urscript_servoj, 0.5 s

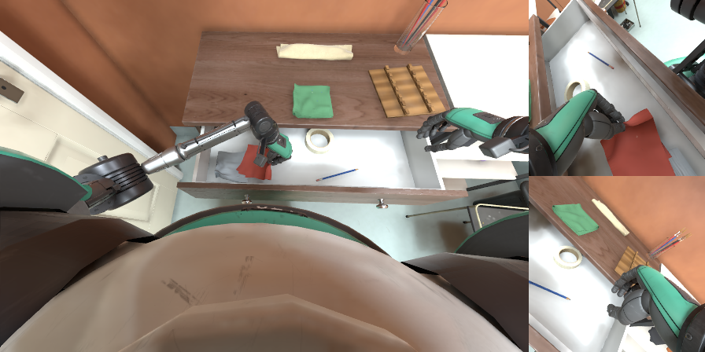R joints 5 121 -42 125 18 -1 82, 374 -393 231, 5 2 -100, 96 28 5, 22, tips 15 28 124, 21 65 125, 4 65 125, -12 66 122, -27 68 109. L joints 32 24 -60 99 46 -76 -31, 350 7 69, -2 29 -96, -4 95 29, 0, tips 15 -38 126, 21 -51 126, 4 -51 125, -12 -47 122, -28 -49 109. Torso joints 283. Base. Head 6 66. Camera 93 6 642, 33 4 -94, 10 -100 -1
servoj([0.0844, 2.1076, -0.7327, 2.1781, 0.3171, -0.0261, 1.4310]) # right
rq_move(195) # right
set_thumb([0.015, 0.028, 0.124]) # right
set_index([0.021, 0.065, 0.125]) # right
set_middle([0.004, 0.065, 0.125]) # right
set_ring([-0.012, 0.066, 0.122]) # right
set_little([-0.027, 0.068, 0.109]) # right
servoj([0.5594, 0.4248, -1.0433, 1.7305, 0.8037, -1.3192, -0.5403]) # left
rq_move(255) # left
set_thumb([0.015, -0.038, 0.126]) # left
set_index([0.021, -0.051, 0.126]) # left
set_middle([0.004, -0.051, 0.125]) # left
set_ring([-0.012, -0.047, 0.122]) # left
set_little([-0.028, -0.049, 0.109]) # left
set_torso([0.283])
set_base([0.000, 0.000, 0.0000])
set_head([0.0988, 1.1492])

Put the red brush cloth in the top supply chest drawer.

set_index([0.021, 0.066, 0.125]) # right
set_middle([0.004, 0.066, 0.125]) # right
set_ring([-0.013, 0.065, 0.122]) # right
servoj([0.5462, 0.3533, -1.0676, 1.6150, 0.7808, -1.2328, -0.5717]) # left
set_thumb([0.016, -0.054, 0.121]) # left
set_index([0.020, -0.045, 0.124]) # left
set_middle([0.004, -0.049, 0.124]) # left
set_base([0.000, 0.000, 0.0002])
